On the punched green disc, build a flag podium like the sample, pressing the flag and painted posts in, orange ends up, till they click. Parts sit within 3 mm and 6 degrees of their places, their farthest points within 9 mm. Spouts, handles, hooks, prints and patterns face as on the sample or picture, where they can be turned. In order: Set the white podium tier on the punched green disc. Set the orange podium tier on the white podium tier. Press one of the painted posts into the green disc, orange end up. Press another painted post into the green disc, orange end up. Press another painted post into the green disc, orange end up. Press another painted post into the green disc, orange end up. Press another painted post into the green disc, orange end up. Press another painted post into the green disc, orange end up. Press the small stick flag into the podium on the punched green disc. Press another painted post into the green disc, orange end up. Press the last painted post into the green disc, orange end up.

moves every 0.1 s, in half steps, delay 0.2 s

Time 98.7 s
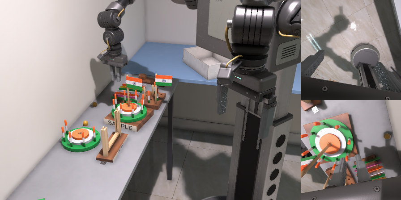C528 R453680639500600500412500547021e479577682 L540604412500600500444500583110e601522420

R579498575e570456536
R585496572e571454531
R586498569e568454526
R584506568500500500500e559458520
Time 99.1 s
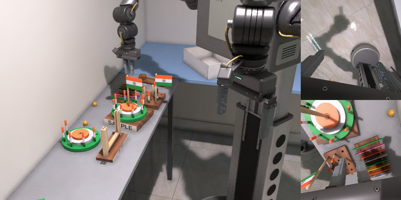C528 R468679655500600500412500547021e494567691 L540604412500600500444500583110e601522420

R586520567e552472515
R577538561
R567558553
R548574540
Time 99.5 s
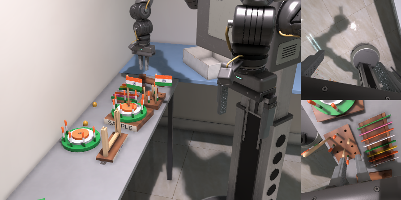C528 R486681670500600500412500547021e507558696 L541604412500600500444500583110e601522420

R527576525e440548483
R510560512e435542478
R505538503
R502518498
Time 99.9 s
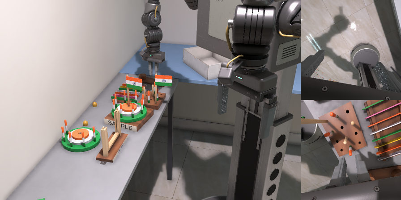C528 R497695678500600500412500547021e502564695 L541603412500600500444500583110e601522420

hold
hold
hold
R500508502
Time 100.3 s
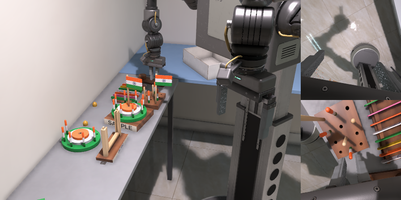C528 R497700679500600500412500547021e496569693 L540604412500600500444500583110e601522420

R500518502
R500530500e466530484
R500538500e457540480
R500534500e466534482
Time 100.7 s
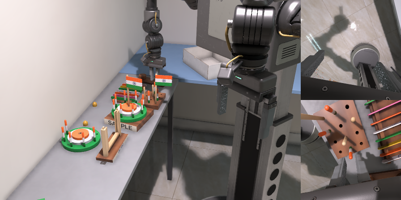C528 R497702679500600500412500547021e495570692 L540604412500600500444500583110e601522420

R502524500e479526488
R500510500
R500504500
hold
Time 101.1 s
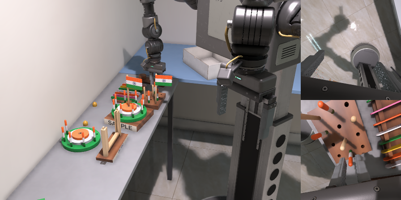C528 R497708679500600500412500547021e488577688 L540604412500600500444500583110e601522420

hold
R500500500500500500480
hold
hold
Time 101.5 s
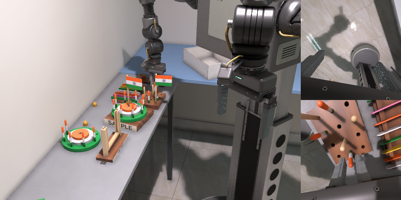C528 R497709679500600500412500547021e488577688 L540604412500600500444500583110e601522420

hold
R502498500
R502490500
R500478500
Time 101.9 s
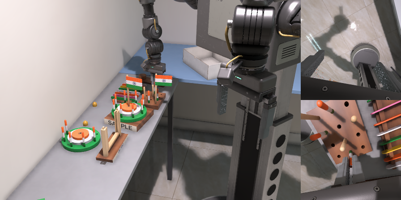C528 R497709679500600500412500547008e488577688 L540604412500600500444500583110e601522420

R498462500
R493450495e525448512
R469444486
R442446472
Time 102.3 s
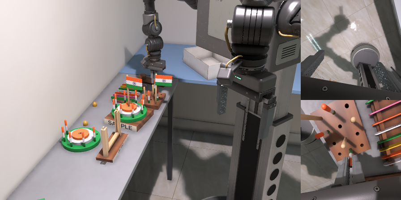C528 R497703679500600500412500547008e490573690 L540604412500600500444500583110e601522420

R415454459
R404466453
R397476448
R398482446
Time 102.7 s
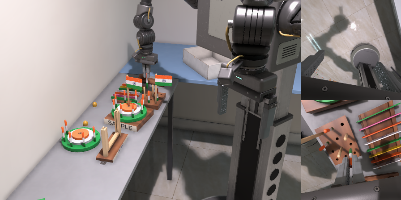C528 R484693673500600500412500547008e495564692 L541604412500600500444500583110e601521420

R401486439
R406492434
R411498429
R412500423
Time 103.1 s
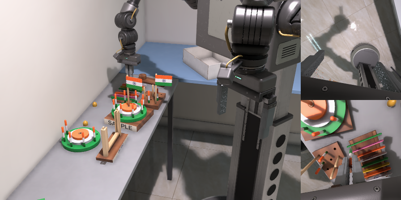C528 R463689661500600500412500547008e489568689 L540604412500600500444500583110e601521420

R418504420
R421508415
R430510409
R438510406
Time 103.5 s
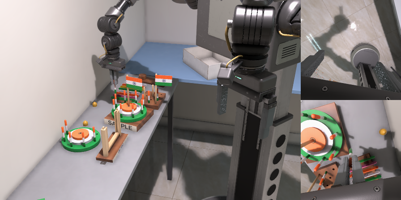C528 R446690645500600500412500547008e478579681 L540604412500600500444500583110e601521420

R448510398
R459510392e442538421
R473510389e446530419
R483510387e452528417
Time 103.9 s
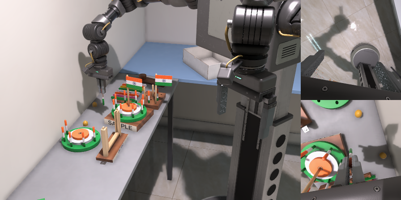C528 R433692624500600500412500547008e467590668 L540604412500600500444500583110e601521420

R495512385e457530414
R501516388e463530413
R504526400
R502536414
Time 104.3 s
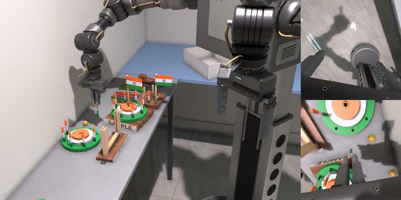C528 R430694601500600500412500547008e456597650 L540604412500600500444500583110e601522420

R502538445
R500530478
R500518498
hold
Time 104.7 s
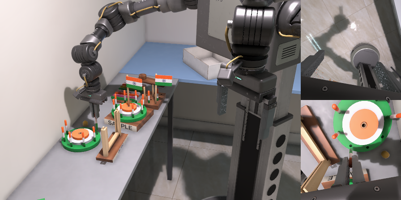C528 R431701585500600500412500547008e452603635 L540604412500600500444500583110e601522420

R500500500
hold
hold
hold
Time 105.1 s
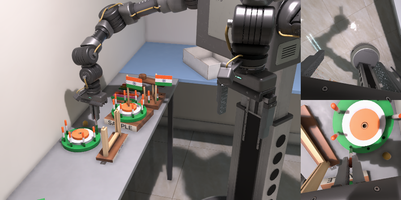C528 R431703586500600500412500547008e452605634 L540604413500600500444500583110e601522420

R500502500
R498504498
R497508496
R498510498
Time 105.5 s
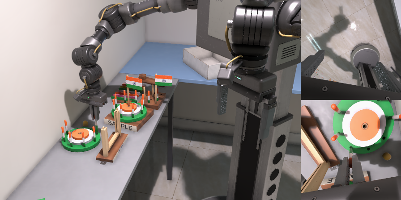C528 R431703585500600500412500547008e452605634 L540604412500600500444500583110e601522420

R500512500
R500510502
R500510500
R500510500
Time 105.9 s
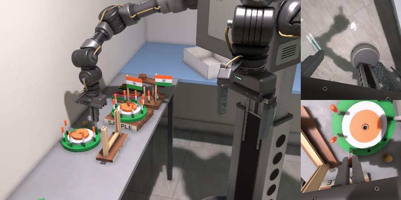C528 R430705585500600500412500547008e452606633 L540604412500600500444500583110e601522420

R500512500
R500512500
R500510500
R502510500
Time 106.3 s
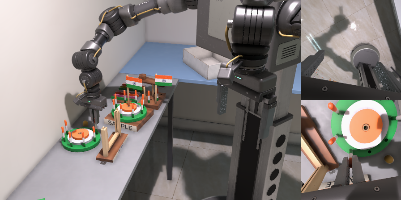C528 R430708585500600500412500547008e453607632 L540604412500600500444500583110e601522420

R502510500
R500510500
R500514500
R500518500
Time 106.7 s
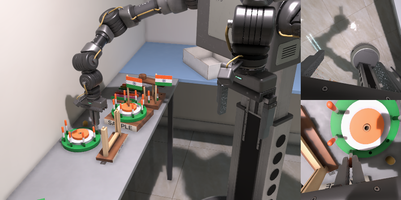C528 R430709585500600500412500547008e453608632 L541604412500600500444500583110e601522420

R500522500
R500528502
R500532502
R500536502
